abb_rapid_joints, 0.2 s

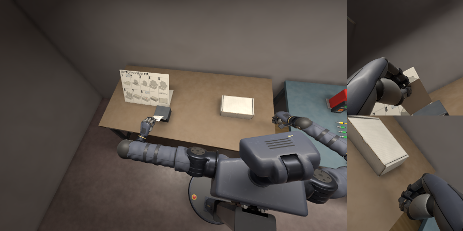R joints 56 68 -77 114 50 -45 34, 501 -266 978, 0 0 -100, 93 38 0, 0, tips 15 43 123, 21 53 126, 5 50 125, -13 51 121, -28 53 109. L joints 43 92 -118 83 77 87 17, 356 561 1025, 86 -24 -46, -47 2 -88, 0, tips 15 -41 123, 20 -52 124, 3 -50 125, -12 -52 121, -27 -49 109. Torso joints 822. Base. Camera -60 226 2022, 42 18 -89, 21 -97 -10
T_ROB_R: MoveAbsJ [55.6,68.2,-77.3,113.8,50.1,-44.8,34.5], vmax, fine, tool0;
T_ROB_R: g_MoveTo 0.0;
T_ROB_R: Set_thumb [14.8,43.3,122.9];
T_ROB_R: Set_index [21.1,53.1,125.6];
T_ROB_R: Set_middle [4.5,49.6,124.8];
T_ROB_R: Set_ring [-12.7,50.9,121.4];
T_ROB_R: Set_little [-27.7,52.7,109.3];
T_ROB_L: MoveAbsJ [43.2,92.4,-118.0,83.2,76.5,86.8,17.5], vmax, fine, tool0;
T_ROB_L: g_MoveTo 0.0;
T_ROB_L: Set_thumb [15.3,-40.6,123.3];
T_ROB_L: Set_index [20.2,-52.0,124.4];
T_ROB_L: Set_middle [3.4,-50.0,125.2];
T_ROB_L: Set_ring [-12.4,-51.8,120.7];
T_ROB_L: Set_little [-27.1,-49.0,109.3];
Set_torso [822.3];
Set_base [0.0,0.0,0.0];

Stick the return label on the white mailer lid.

T_ROB_R: MoveAbsJ [55.6,68.2,-77.3,113.7,50.3,-44.7,34.3], vmax, fine, tool0;
T_ROB_R: Set_thumb [14.1,44.4,122.5];
T_ROB_R: Set_index [20.8,50.9,124.8];
T_ROB_R: Set_middle [4.6,49.4,124.6];
T_ROB_L: MoveAbsJ [43.9,93.7,-116.4,88.2,76.0,83.6,14.2], vmax, fine, tool0;
T_ROB_L: Set_thumb [16.3,-52.6,119.3];
T_ROB_L: Set_index [20.3,-43.0,121.4];
T_ROB_L: Set_middle [4.2,-44.1,122.1];
T_ROB_L: Set_ring [-12.5,-52.0,120.5];
T_ROB_L: Set_little [-27.1,-48.0,109.3];
Set_base [-0.2,0.0,0.0];
